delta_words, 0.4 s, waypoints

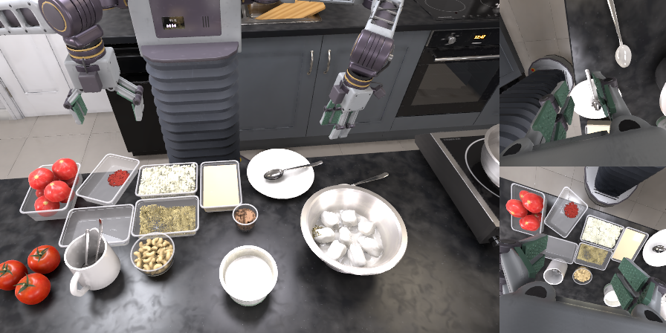R -303 468 587, 0 100 0, 99 0 10, 112. L 237 594 707, -15 99 6, 32 11 -94, 44. Camera 761, 0 73 68, 100 -1 0

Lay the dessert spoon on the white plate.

done
